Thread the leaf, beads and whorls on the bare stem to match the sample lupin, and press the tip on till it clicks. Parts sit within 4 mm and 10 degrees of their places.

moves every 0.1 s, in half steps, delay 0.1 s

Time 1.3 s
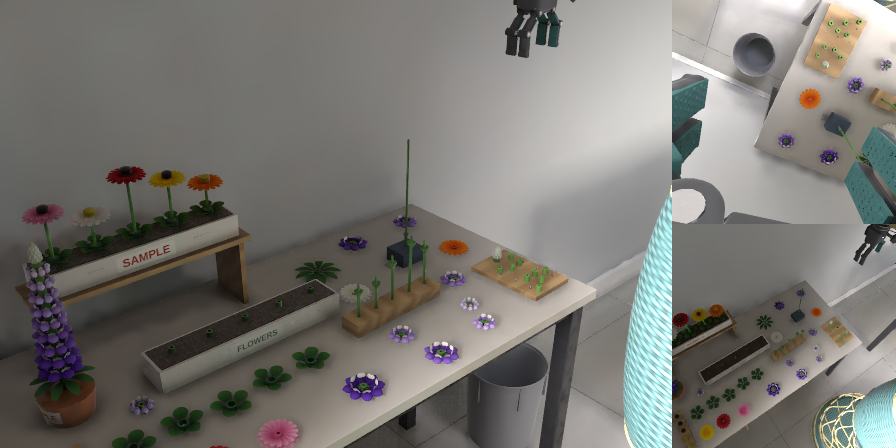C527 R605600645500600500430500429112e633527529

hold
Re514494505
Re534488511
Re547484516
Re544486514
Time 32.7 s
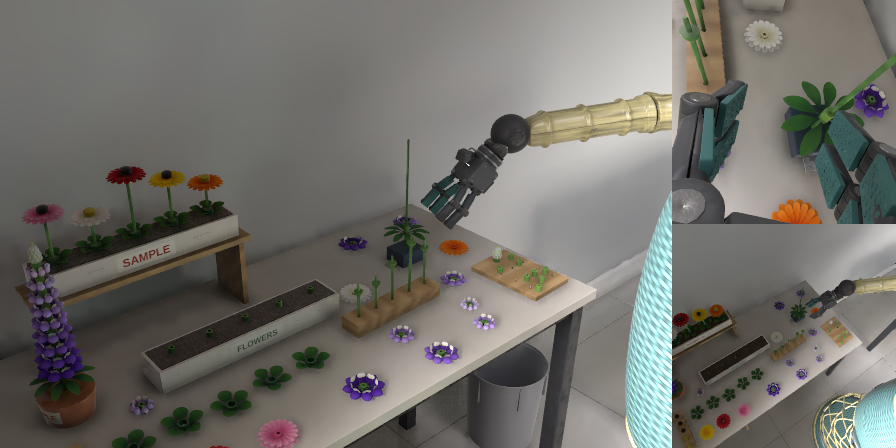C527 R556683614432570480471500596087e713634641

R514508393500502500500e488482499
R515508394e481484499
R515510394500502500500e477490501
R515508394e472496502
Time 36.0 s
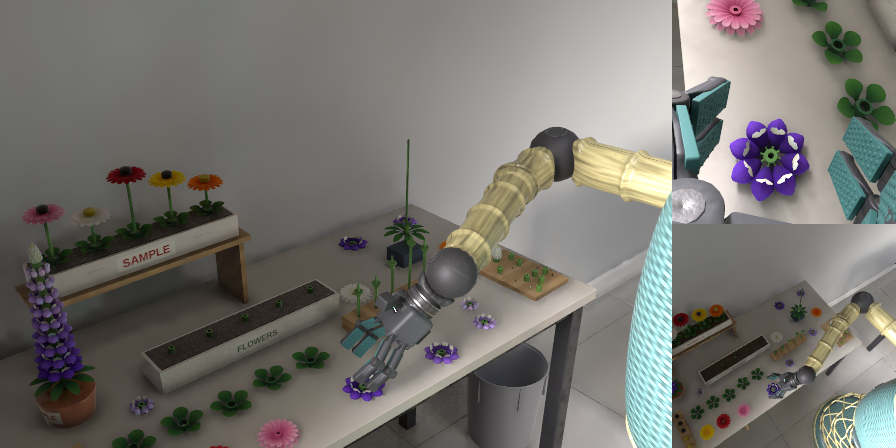C527 R505705510431571487482500598089e615650614

R498518499
R498522499500502500500
R498524499500502500500
R500522500500502500500
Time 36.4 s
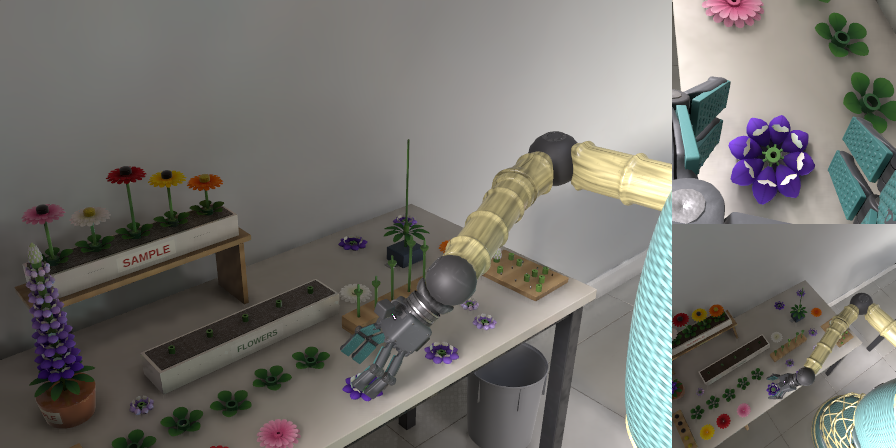C527 R505709510430571488483500599089e614653613

R500516500
R500510500
hold
R500502500
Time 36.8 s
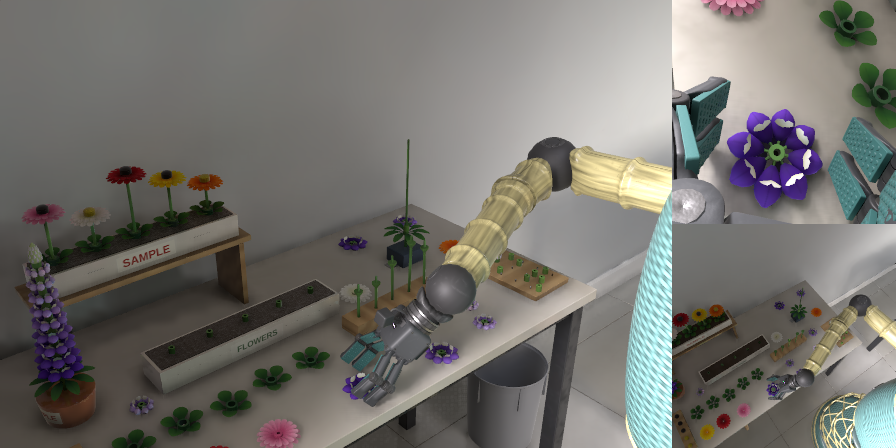C527 R505713510430571489484500599089e614655613

R500500500500500500484
hold
hold
hold
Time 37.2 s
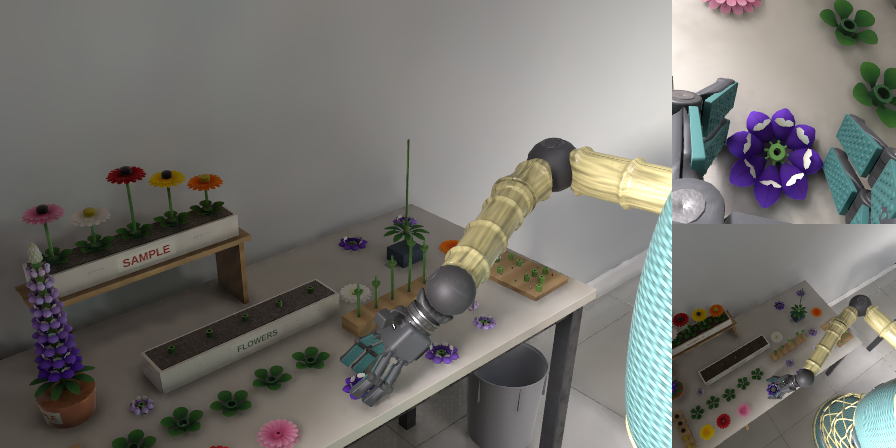C527 R505713510430571489484500599077e614655613

hold
hold
hold
hold
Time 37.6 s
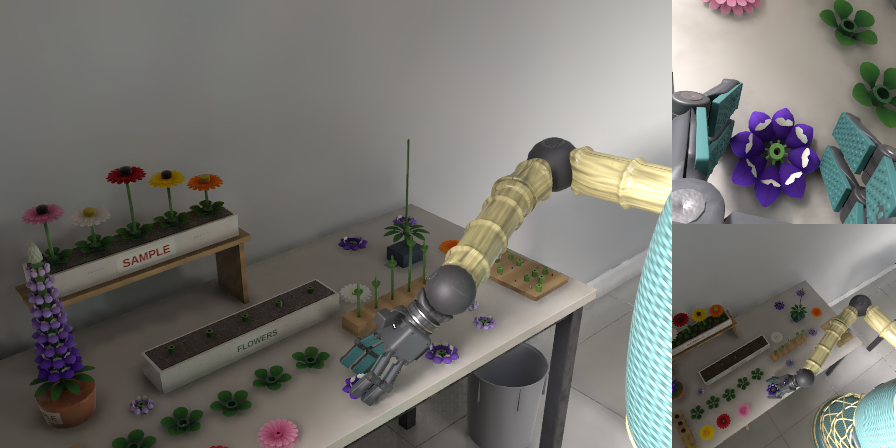C527 R505713510430571489484500599074e614655613

hold
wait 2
R500494500
R501484503
R502464508500498500500
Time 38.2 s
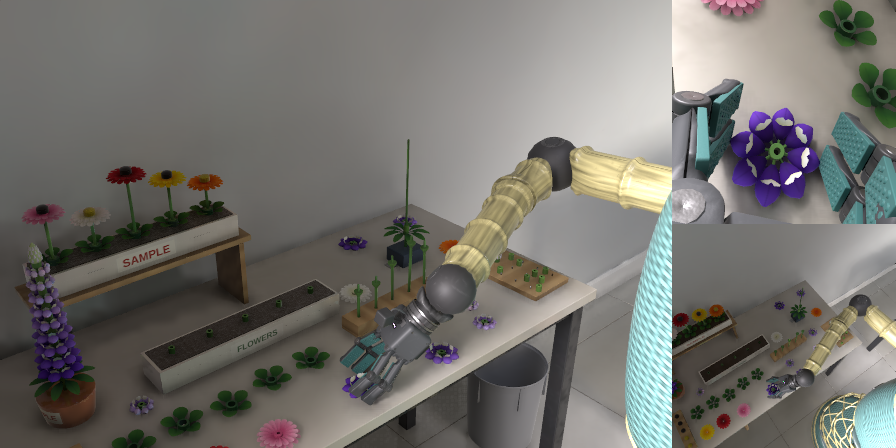C527 R505711510430571489484500599074e614654613

R505448518
R508430530500496500500
R512420542500492500500e541444528
R514416554500490500500
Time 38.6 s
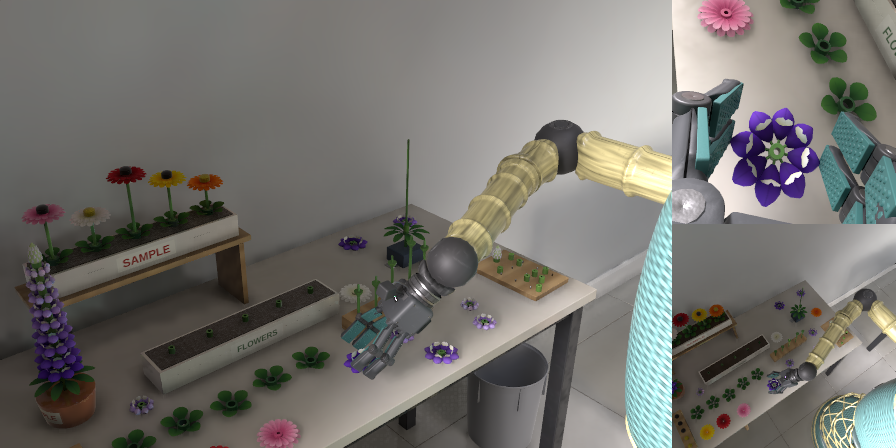C527 R506697517431571486480500598073e620643618

R517416560500490500500
R518420566500490500500
R520430572500490500500
R521438582500490500500
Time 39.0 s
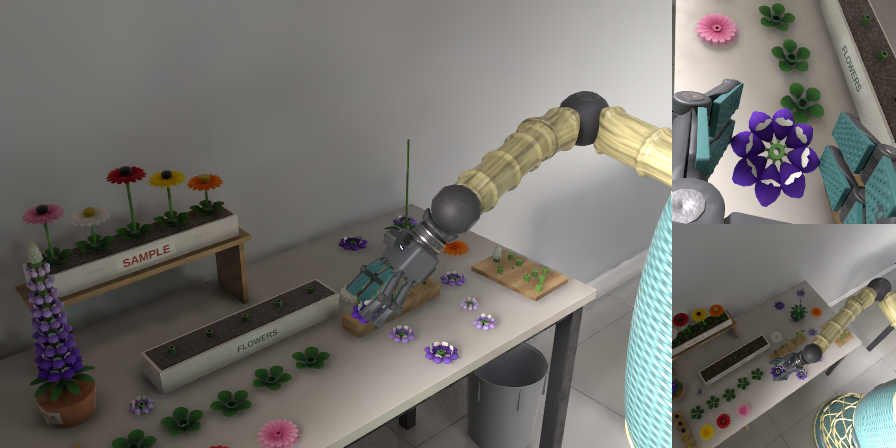C527 R510680531432571481473499596074e634630626

R523444586500488500500e578474535
R523446589500488500500e579484533
R523448589498488499500e579488530
R523448589498488499500e572496526
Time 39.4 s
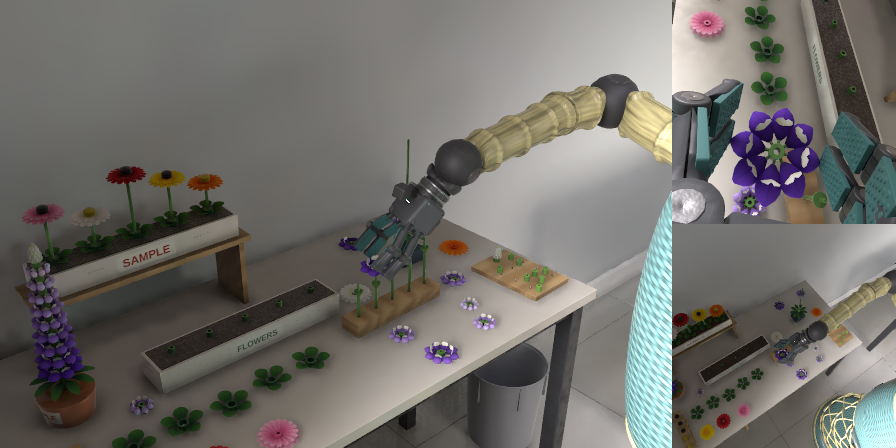C527 R515668550434571475465500594073e652626633

R523446589500488500500e567502522
R523448589500490500500e564506520
R523450589500490500500e556514517
R523446586500488500500
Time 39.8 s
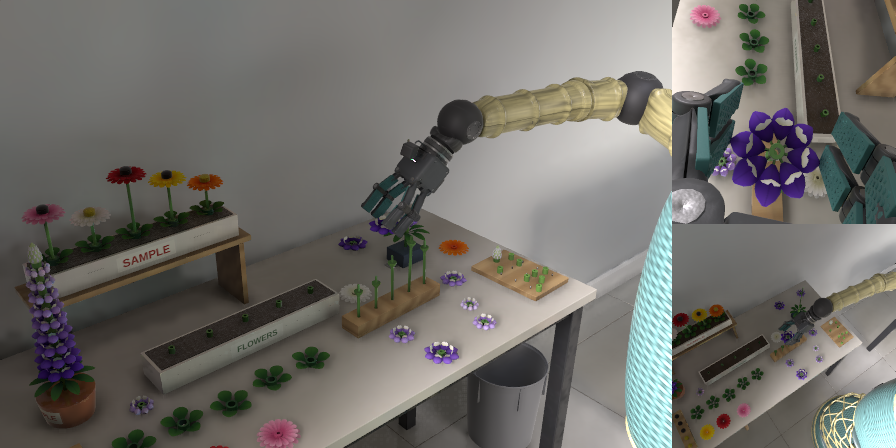C527 R521656570436571469457500590073e666627638

R523448586500488500500
R523446589500488500500
R523448589500488500500
R523448586500488500500
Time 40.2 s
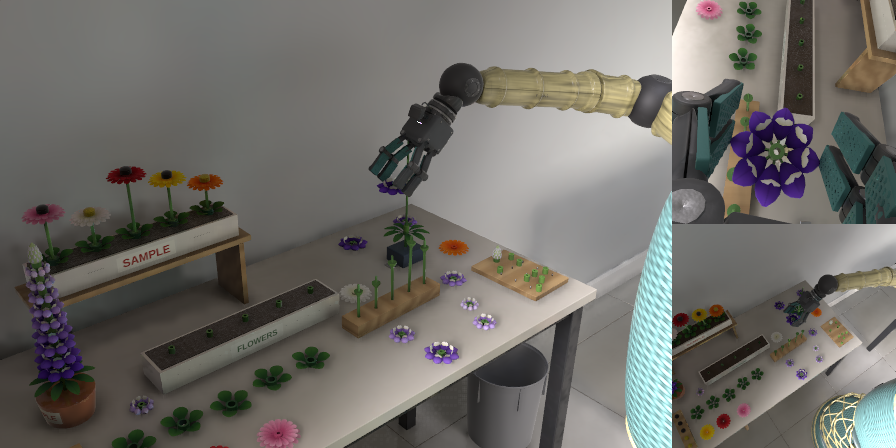C527 R526644589439570463448500586073e674630640

R523448586502490501500
R523452586502490501500
R523456586501490498500
R521468585501492498500
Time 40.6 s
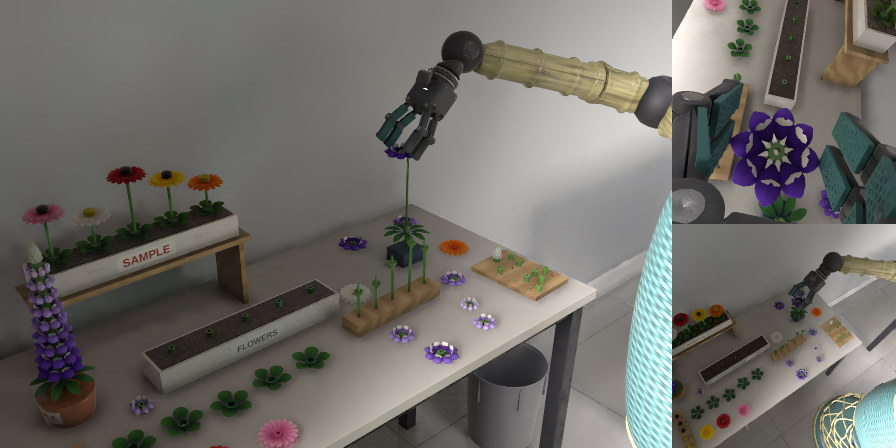C527 R531634608442571459442500581074e678630641

R520482580500496500500
R518496569
R515506556
R510514538
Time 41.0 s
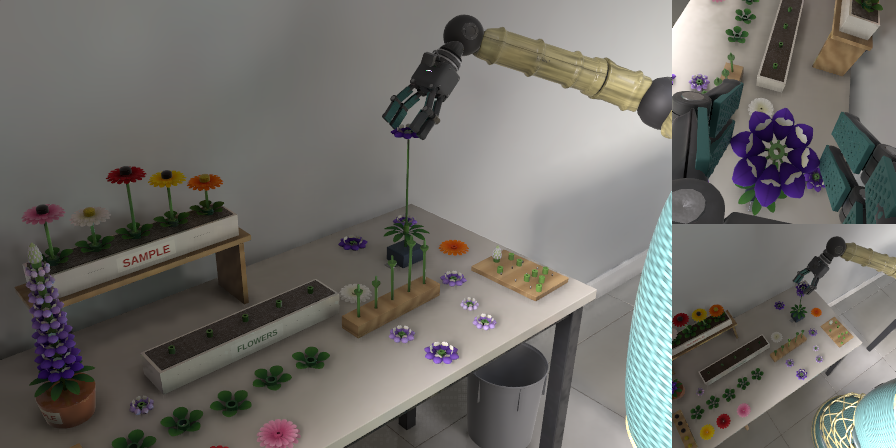C527 R535632624443570457440500580074e681632641

R506514523
R504512512
R501508503
R498504499
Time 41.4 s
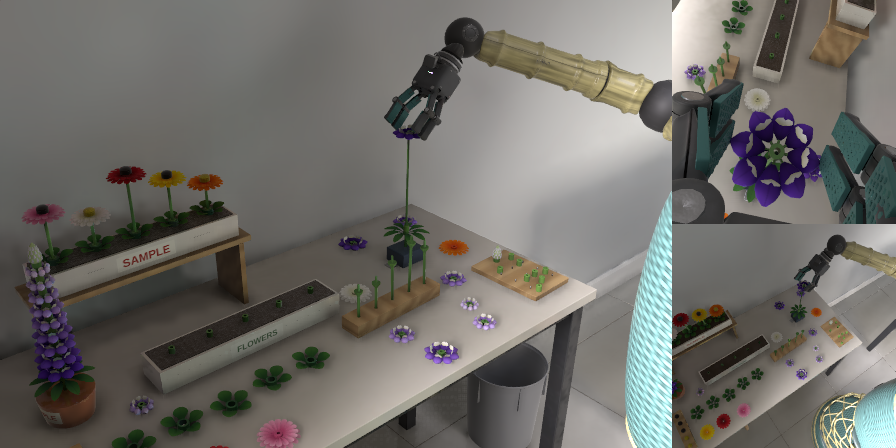C527 R536635627443570458440500580073e682633641

hold
hold
R498502499
R496504499
R496504499
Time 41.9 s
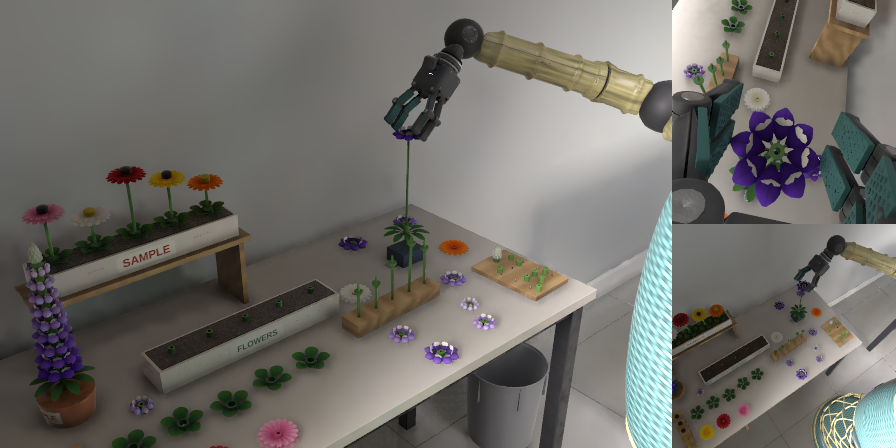C527 R536635627443571458440500580073e682633641

R498504499
R500504500
R500504500
R500506500
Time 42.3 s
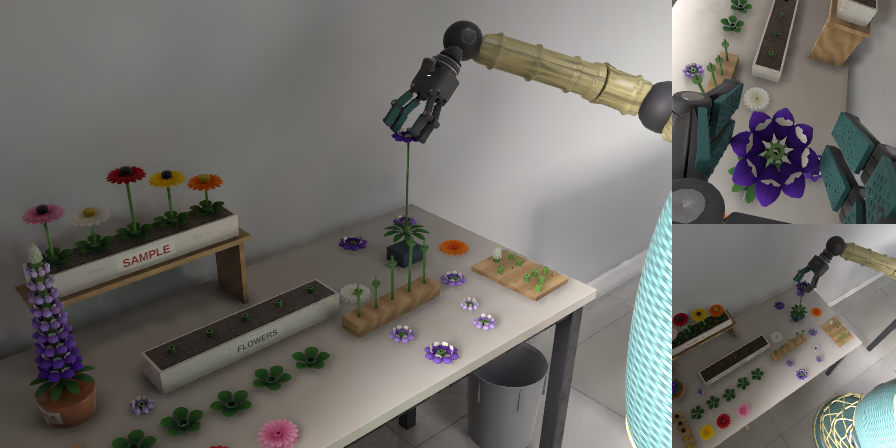C527 R536636627443571458440500580073e682634641

R501506498
hold
hold
R498500499
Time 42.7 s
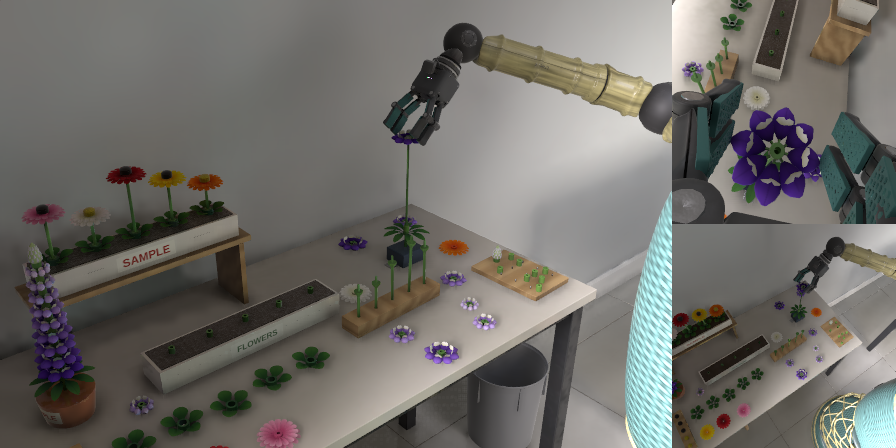C527 R536637627443571458440500580074e682634642

hold
hold
R500506500
R500514500
R500526500
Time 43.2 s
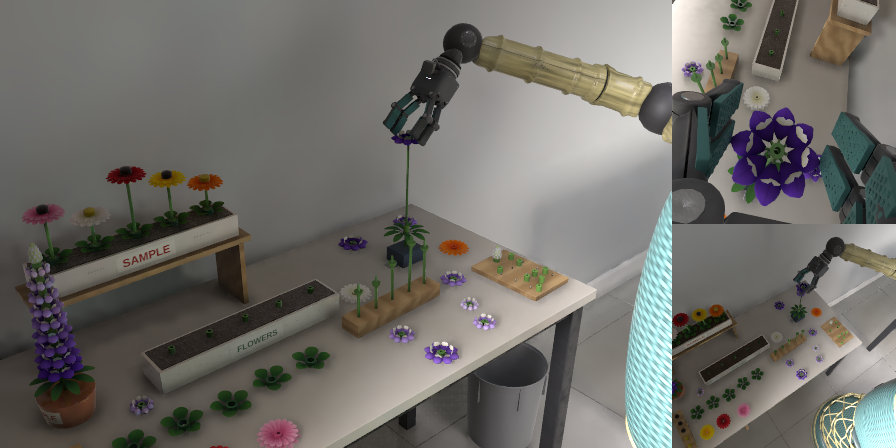C527 R536638627443571458440500580074e682635642

R499536497
R499550497e501532503
R500558500
R500562500
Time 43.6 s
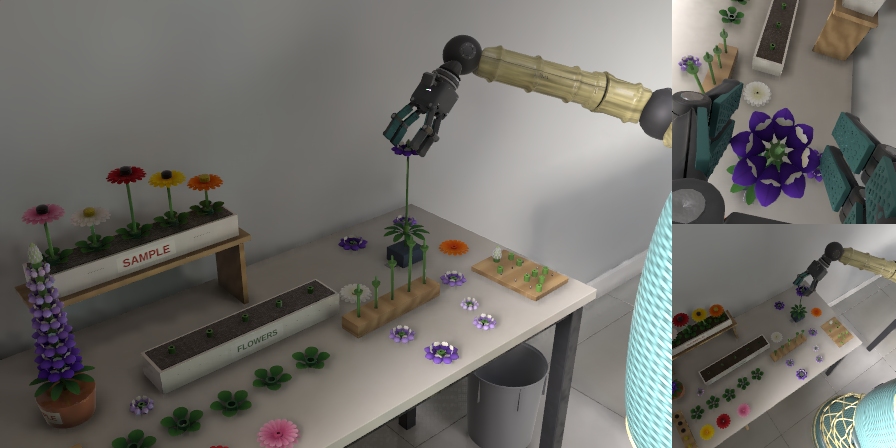C527 R536647627443571458440500580074e683641642

R501558498
R501560498
R501562498
R501562498
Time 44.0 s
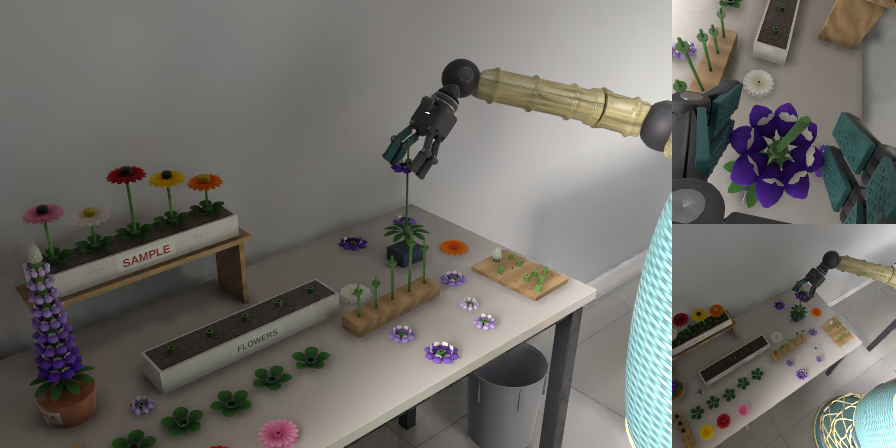C527 R536660627443571458440500580074e685647643

R501560498
R499562497
R499562497
R500558500
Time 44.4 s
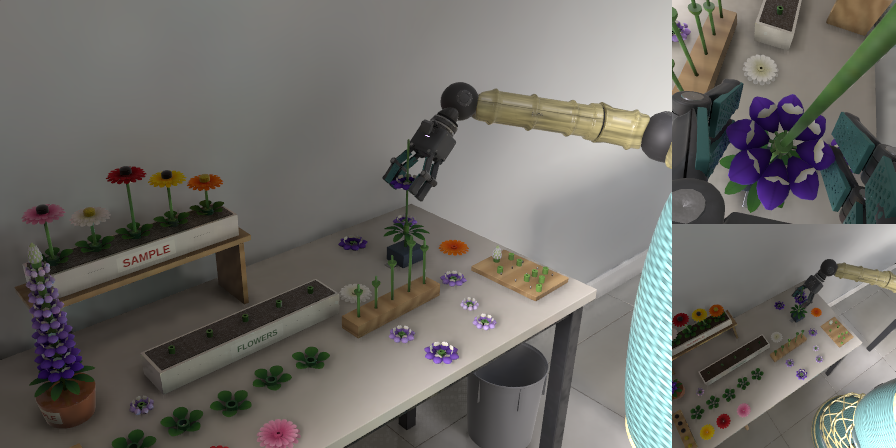C527 R536674627443571458440500580073e686654642

R501556498
R501550498
R498540499
R498524499
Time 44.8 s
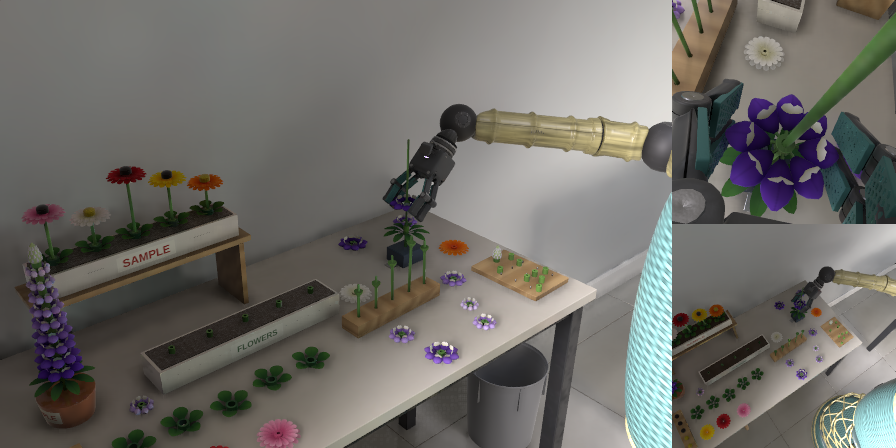C527 R536686627443571457440500580073e687659642

R500512500500500500516
R500506500
hold
hold
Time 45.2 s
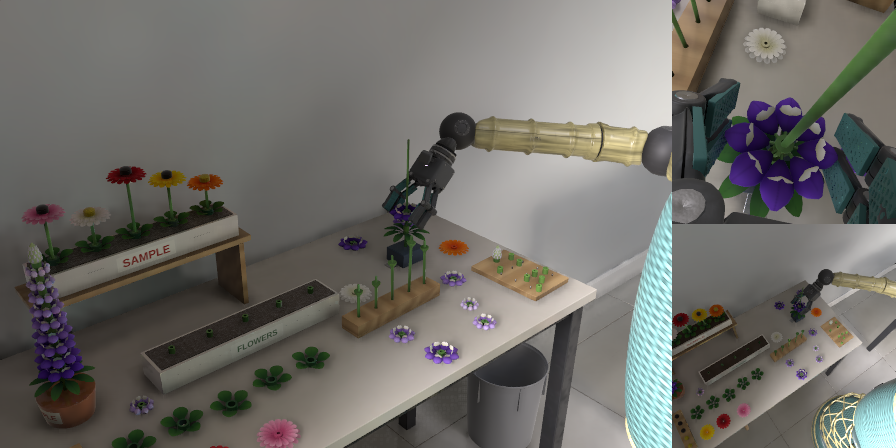C527 R536688627443570457440500580090e687660642

hold
hold
hold
hold
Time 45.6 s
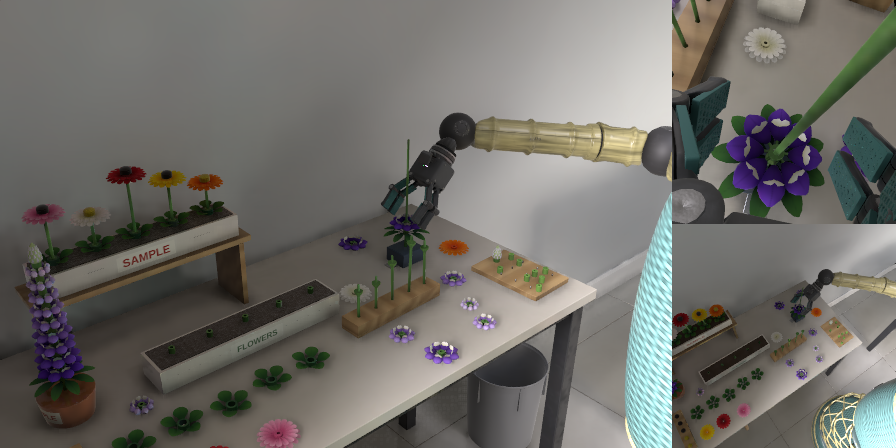C527 R536688627443570457440500580090e687660642

hold
R505496503
R512490508
R524480514
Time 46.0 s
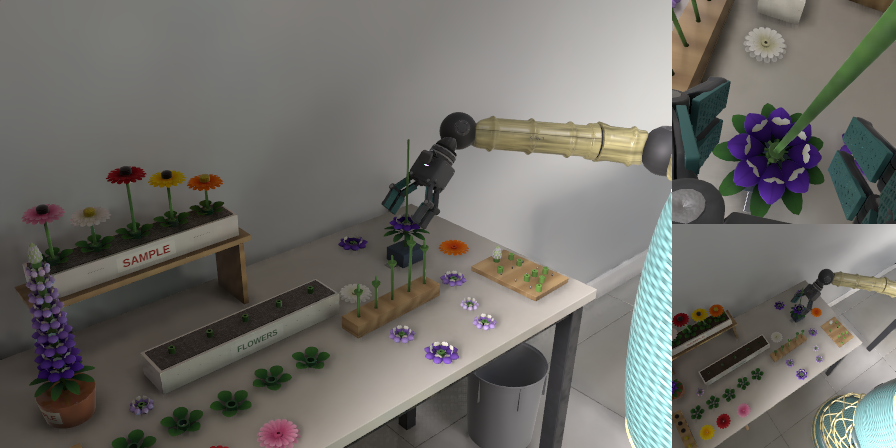C527 R537687628443570457440500580090e688660642

R537472521
R552470516e548490501
R565474501500502500460e563492500
R575486479501504498460e577496497
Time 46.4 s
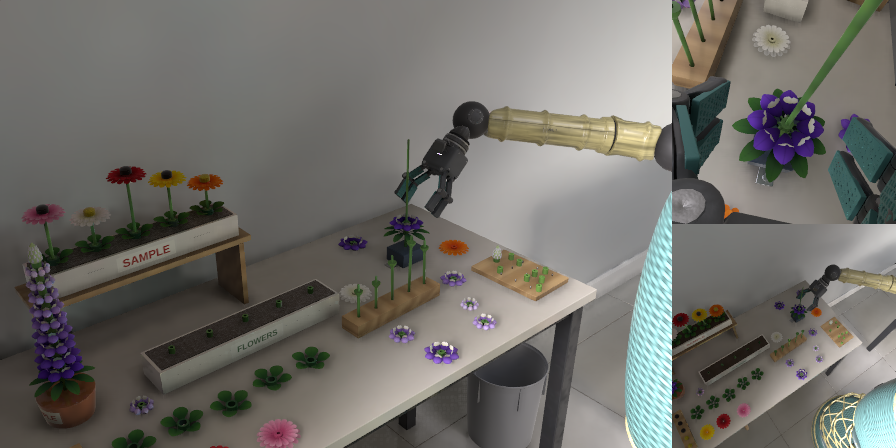C527 R548682631443570458441500581089e699657643

R581496461500504500460
R580504448500504500460
R581508442498504499474
R582510438498504499500
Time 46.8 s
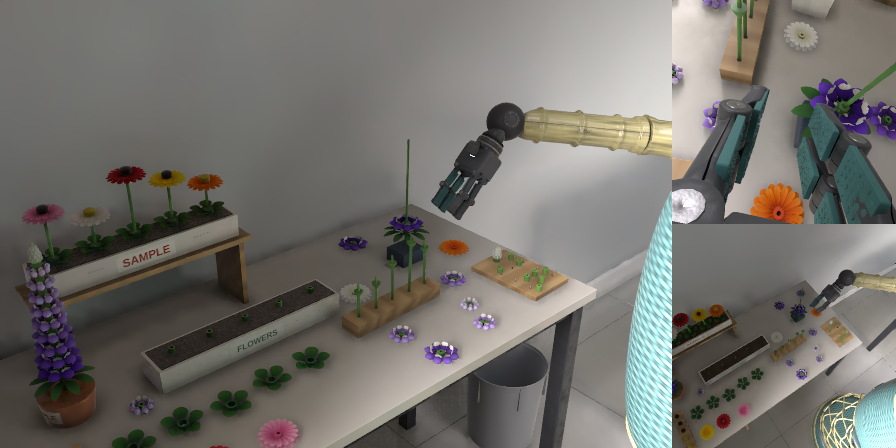C527 R565682621441571461444499583026e718657641

R582514438500506500500
R581518439500506500500e586504477
R580522441498504499500e579510474
R579530443498504499500
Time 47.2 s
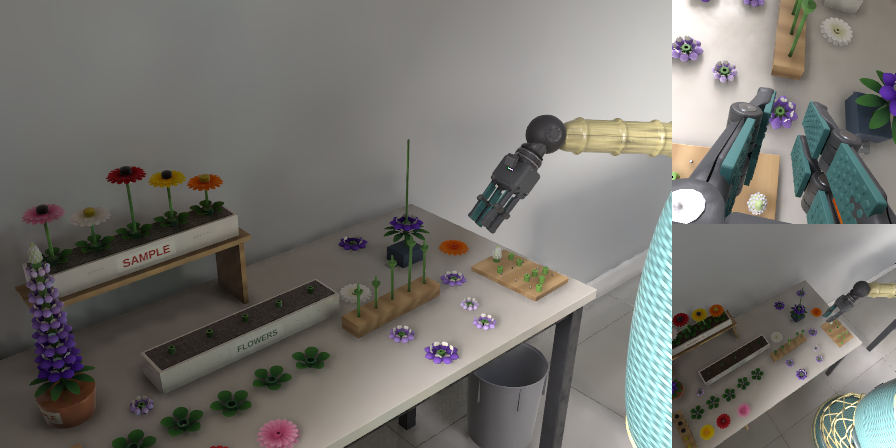C527 R583686608439571464448499585026e737657636

R575536445498504499500
R566542451498504499500
R552542460
R535540473498502499500
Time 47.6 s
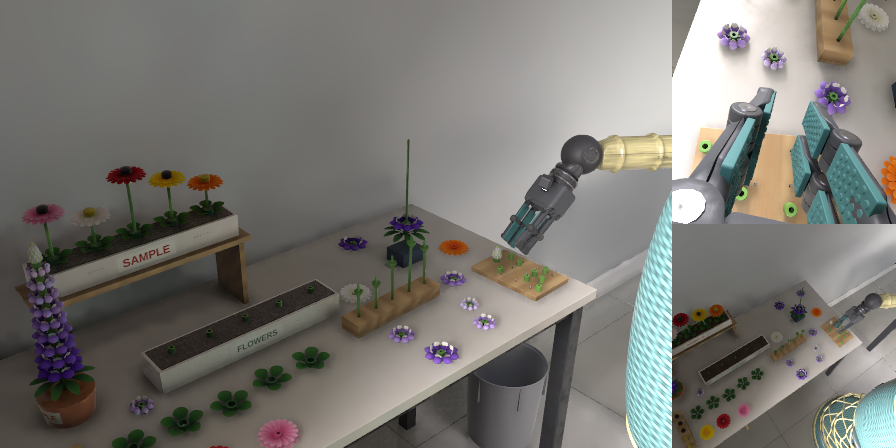C527 R598694597438570465451500587026e753658630

R520534485
R507526493
R501516498
R500506500
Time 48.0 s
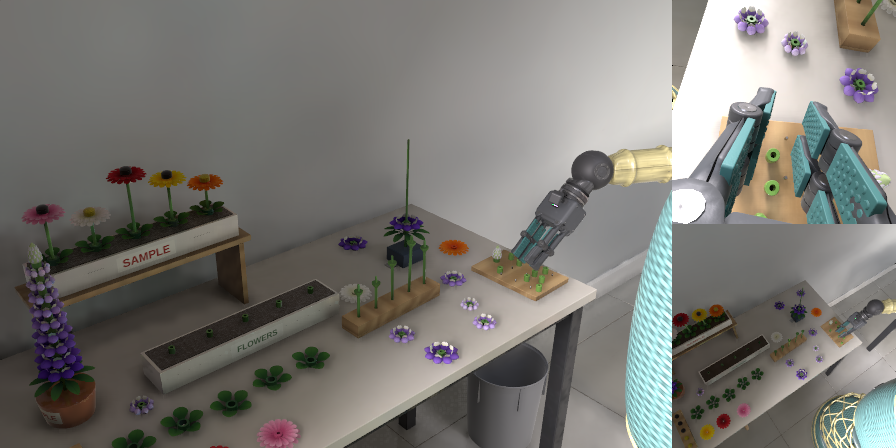C527 R600700595438570465451500587026e755660628

hold
R498500499
hold
hold
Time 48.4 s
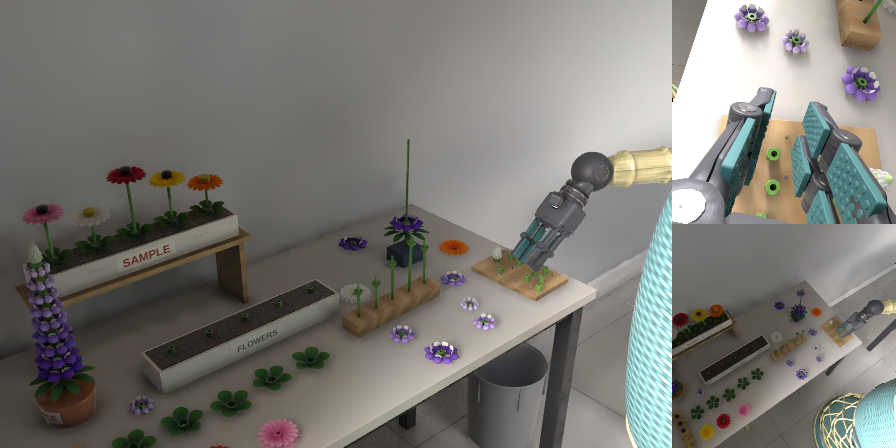C527 R600701595438571465451500587026e755660628

hold
R500504500500500500492
R500510500e501512498
R499516502
R497522501
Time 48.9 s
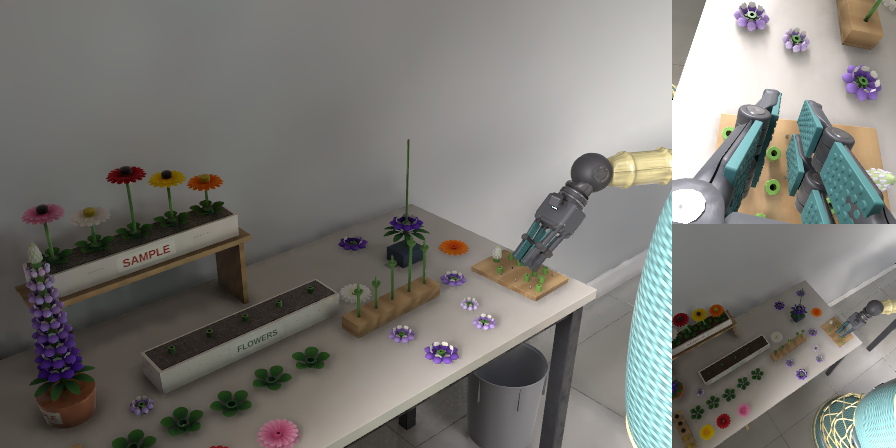C527 R600702595438571465451500587018e755662628

R497522501
R500520500
R500514500
R500508500
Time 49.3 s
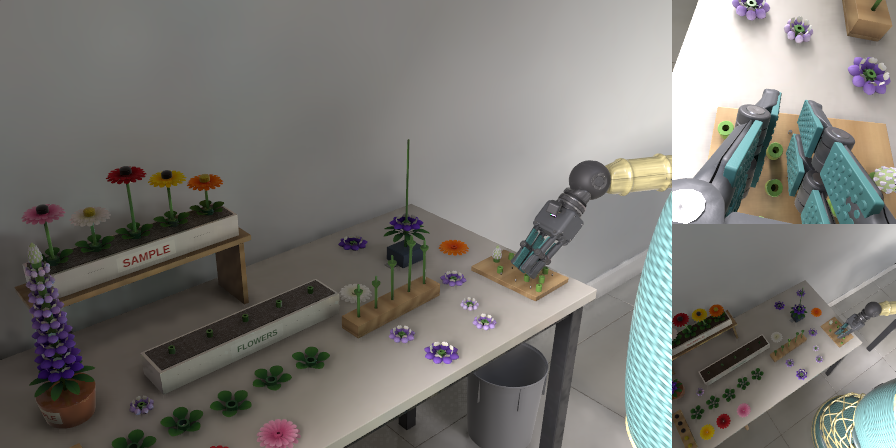C527 R600707596438571465451500587018e755663628

hold
hold
R498500499500500500492
hold
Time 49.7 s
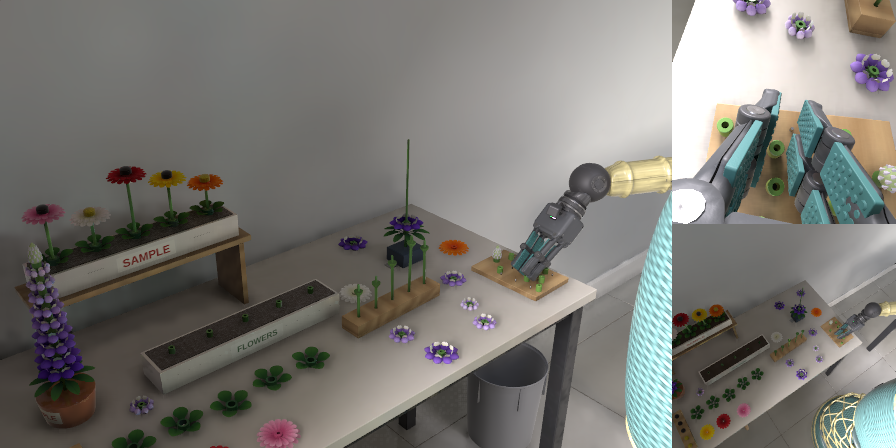C527 R600707596438570465451500587018e755663628

hold
R500500500501500498497
hold
R498500499500500500497
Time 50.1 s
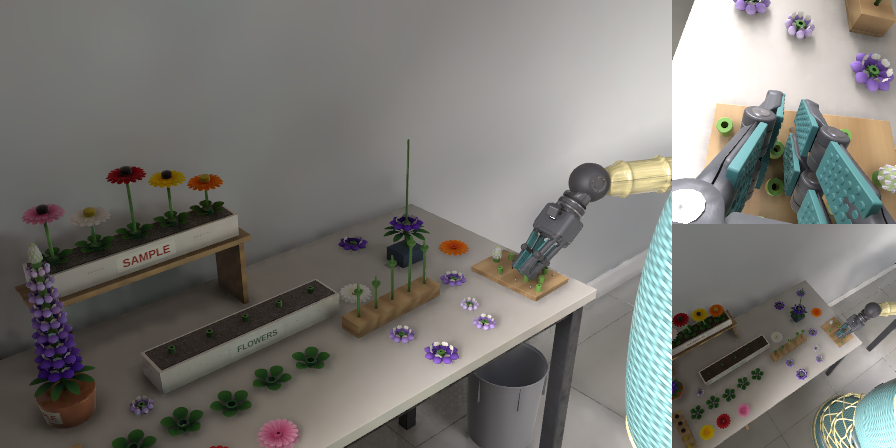C527 R600707596438571466451500587012e755663628

R498500499500500500497
R500500500500500500497
R500500500500500500497
R500498500500500500497
R498492499500500500497
R498484499500500500497
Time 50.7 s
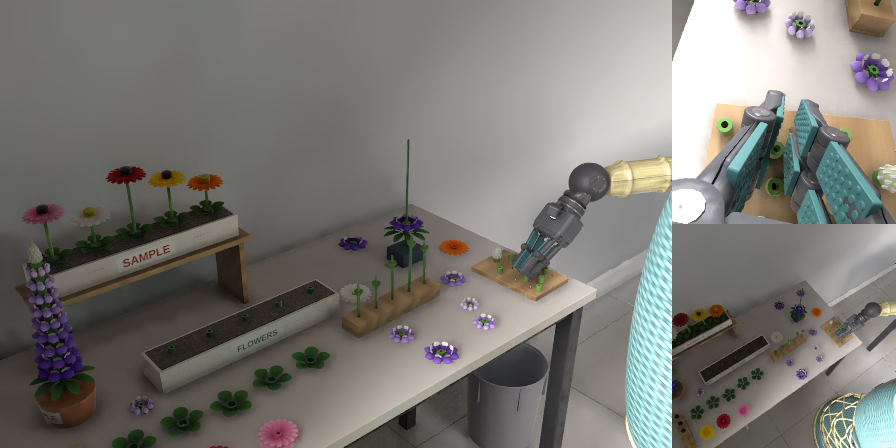C527 R600707596438571466451500587012e755663628

R491466503500500500497
R480450511502498501497
R466434518500498500497e463486518
R454424521500498500497e454482524
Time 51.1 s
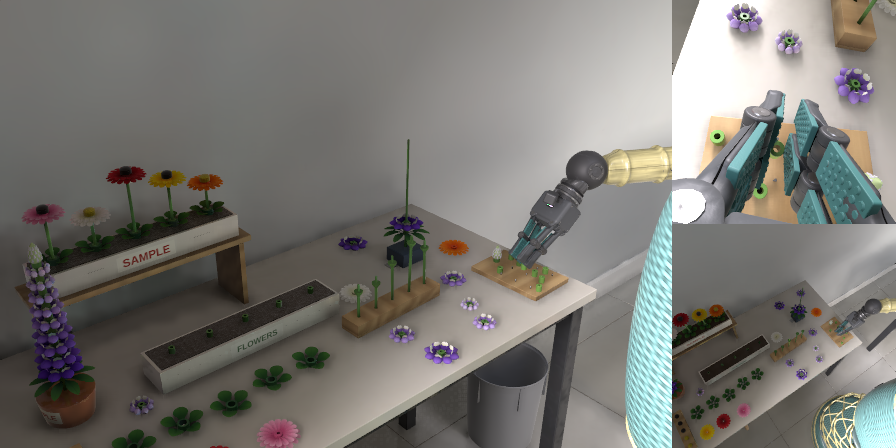C527 R596696598439571465451500587012e751660630

R446420526500496500497
R441420529500496500505
R437418532500496500500
R438418530500496500500
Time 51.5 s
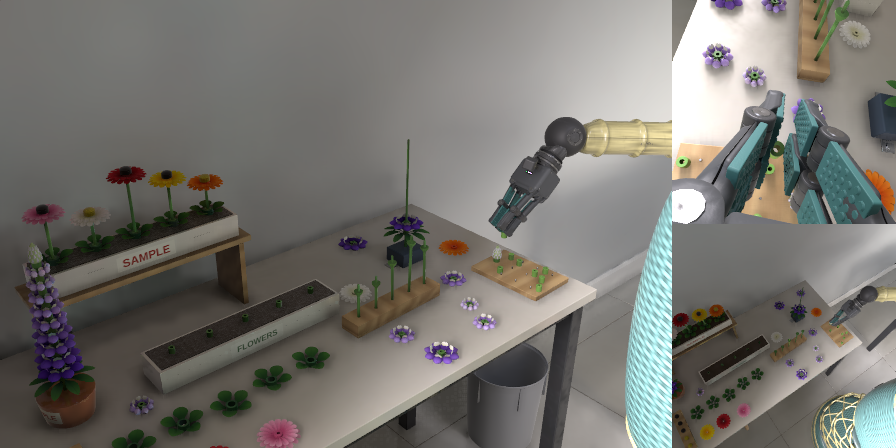C527 R584679604440571463448500585012e737653636

R438418530500496500500e426474522
R438418530502496501500
R440422531502496501500
R440420531
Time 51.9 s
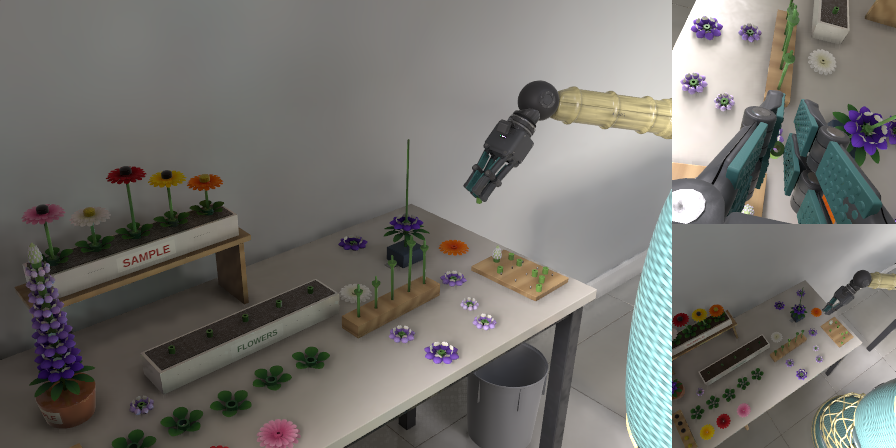C527 R570661611441571461445500583012e721647641

R438418530499496502500
R438418530500496500500
R437420532502496501500
R437422532502496501500
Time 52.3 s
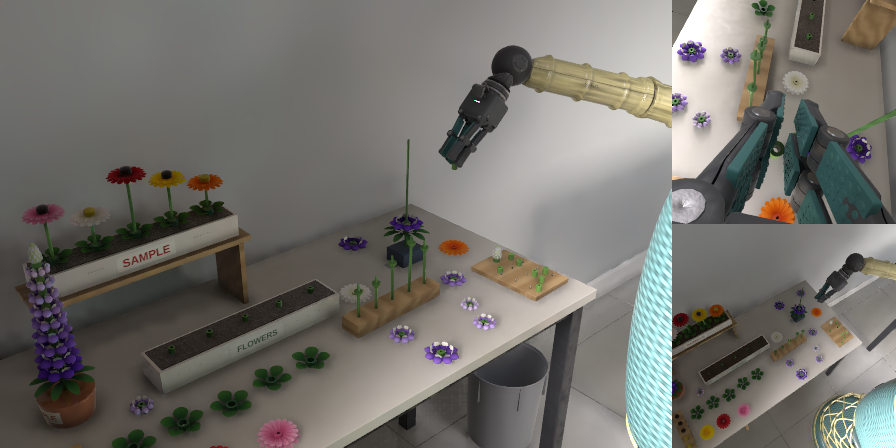C527 R557643618443571459442500581012e705638642

R435432530e422472500
R433442534500498500500
R438464530
R447482524502498501500
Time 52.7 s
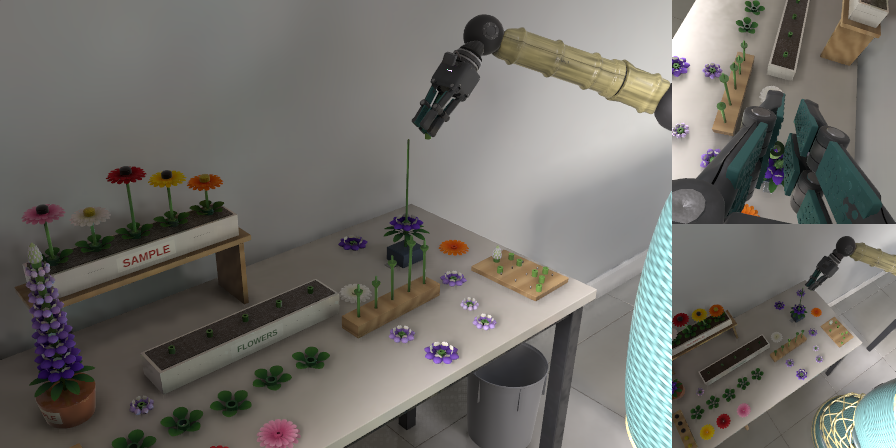C527 R543631625444571457440501580012e687632642

R463502518
R478512514
R491514506
R497508501
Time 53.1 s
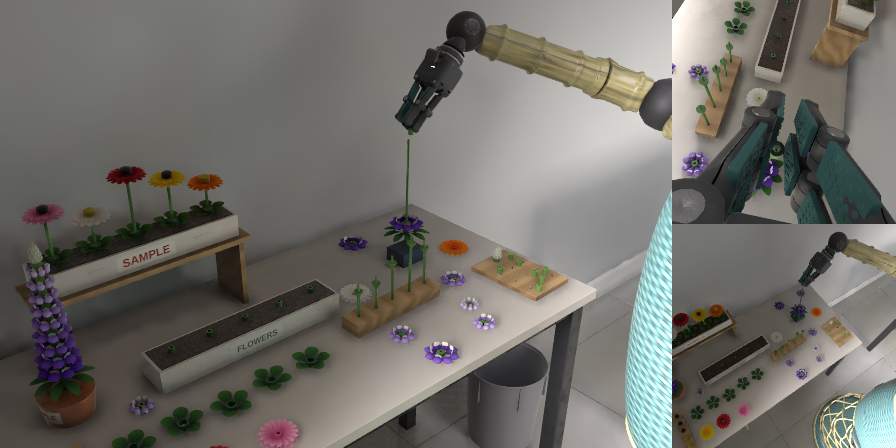C527 R537632628444571457440500580012e682632641

R498504499
hold
hold
hold
R497502498
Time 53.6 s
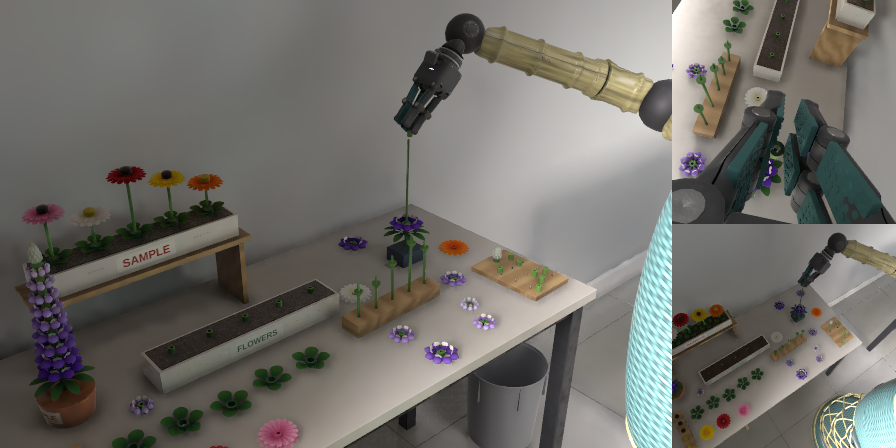C527 R537632628444571458440500580012e682633641

R494504498
R494508498
R498508499
R501508498
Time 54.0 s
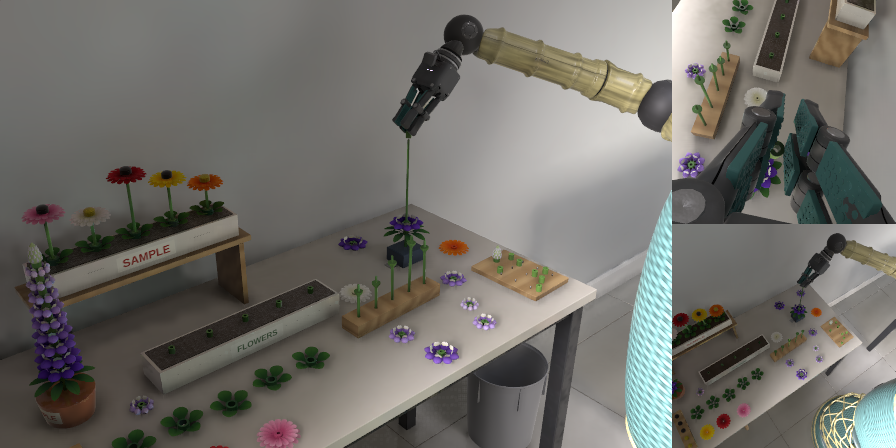C527 R536634627444571458440500580012e681633641

R500508500
hold
hold
hold
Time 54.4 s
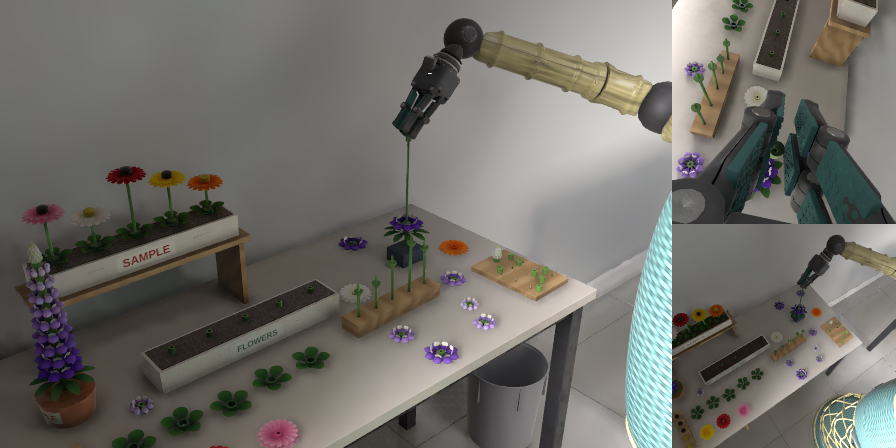C527 R536635628444571458440500580012e681634641

hold
hold
R501508498
R501518498
R500534500
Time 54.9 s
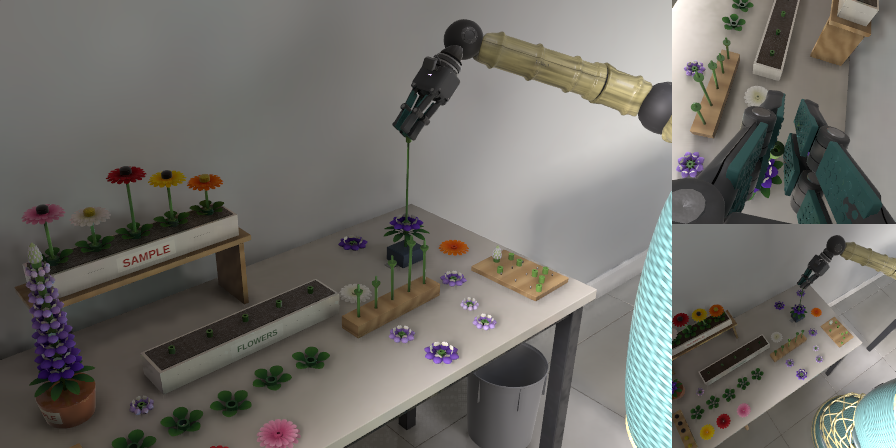C527 R536637627444571458440500580012e682635642

R500548500
R498562499
R498574499
R501578498
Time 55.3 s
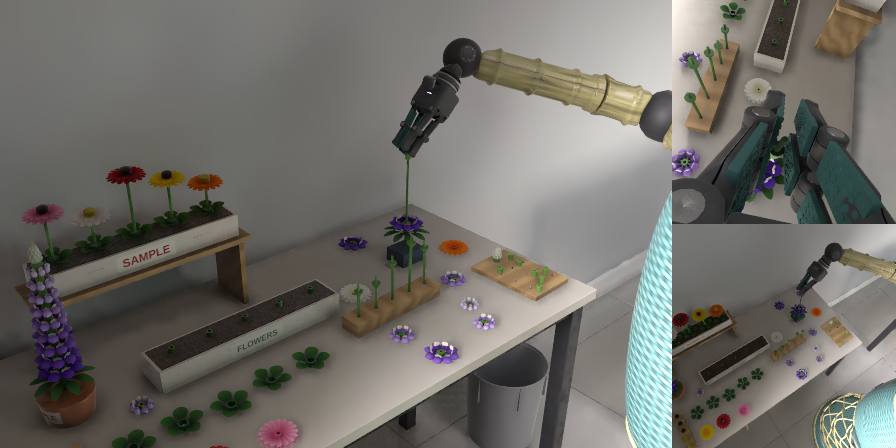C527 R536650627444571458440500580012e684641642

R501580498
R500580500
R500580500
R500576500e506548499
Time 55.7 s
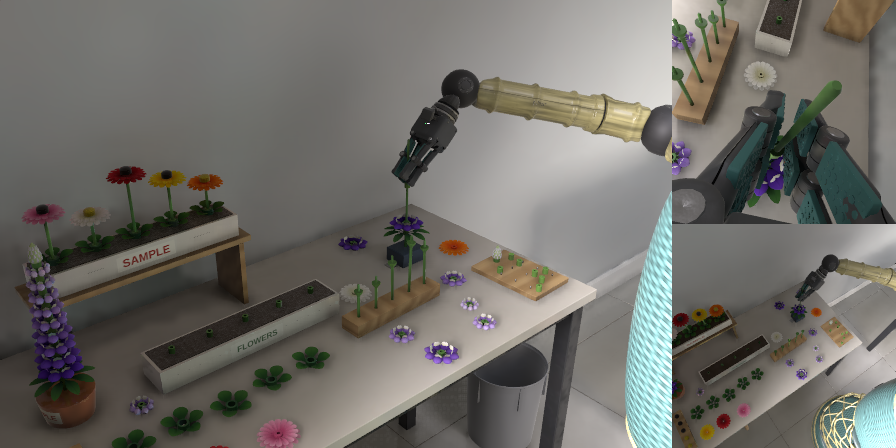C527 R536667628444571457440500580012e686650643

R501574498e506542499
R499562497e508532498
R501546498
R501528498
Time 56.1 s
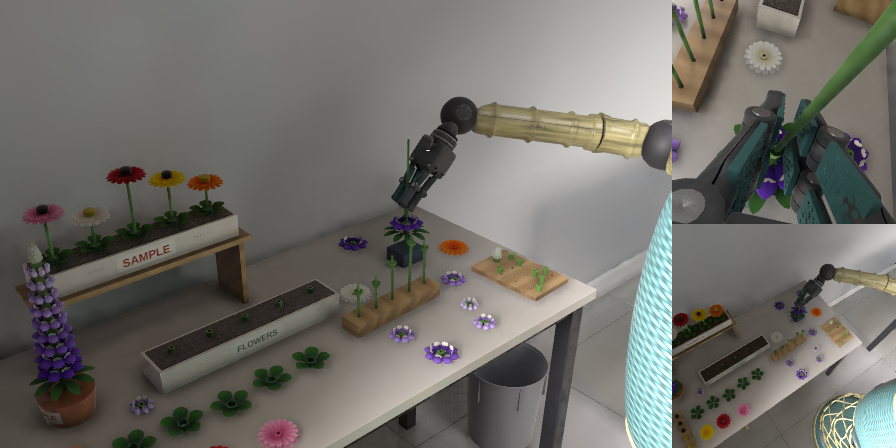C527 R536681628444571458440500580012e687657642

R498516499500500500510
hold
hold
R501498498
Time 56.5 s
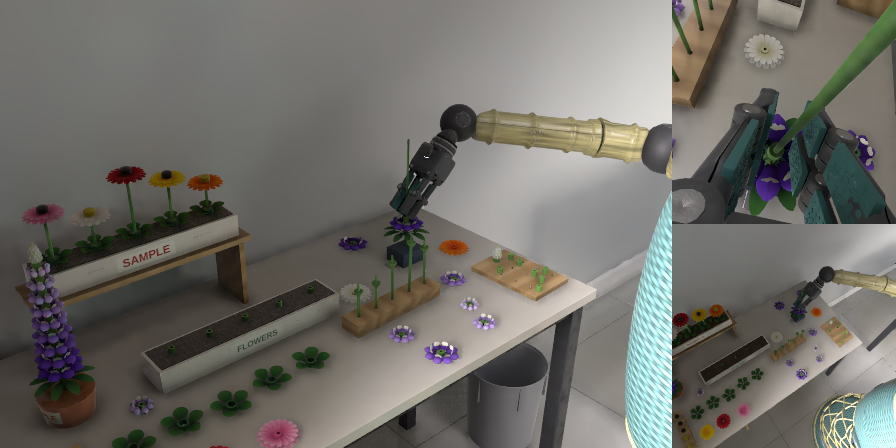C527 R536683628443571458440500580022e687659642

hold
hold
hold
R505496503
R513492509
